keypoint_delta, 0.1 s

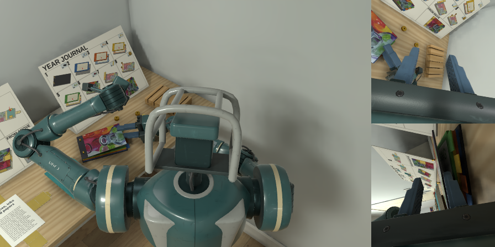R -245 1019 1037, -99 16 -1, 16 99 6, 34. L -234 790 995, -15 57 81, 50 -66 56, 44. Base. Camera 1071, 0 68 73, 100 0 0

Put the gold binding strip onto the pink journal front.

R516499502500500500500500500 L500500500 B500500500
